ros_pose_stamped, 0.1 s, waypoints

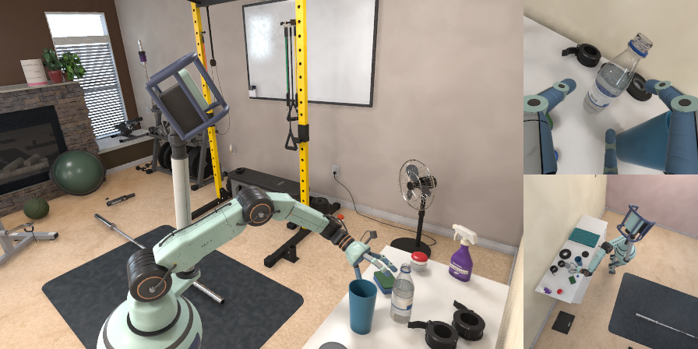R 566 457 134, 87 -27 -41, -30 -95 1, 108, tips 0 -63 147, 53 31 147, -53 30 147. Camera 709 -496 899, -49 79 -38, 86 51 -7
pose: {position: {x: 0.5662, y: 0.4569, z: 0.1335}, orientation: {x: 0.832, y: -0.123, z: 0.534, w: 0.085}}
gripper: {position: 0.1083}
thumb: {thumb_x: 0.0000, thumb_y: -0.0634, thumb_z: 0.1470}
index: {index_x: 0.0533, index_y: 0.0311, index_z: 0.1468}
middle: {middle_x: -0.0533, middle_y: 0.0304, middle_z: 0.1466}

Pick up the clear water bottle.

pose: {position: {x: 0.5968, y: 0.4432, z: 0.0959}, orientation: {x: 0.792, y: -0.114, z: 0.591, w: 0.100}}
gripper: {position: 0.1021}
thumb: {thumb_x: 0.0000, thumb_y: -0.0618, thumb_z: 0.1474}
index: {index_x: 0.0512, index_y: 0.0292, index_z: 0.1469}
middle: {middle_x: -0.0506, middle_y: 0.0295, middle_z: 0.1467}
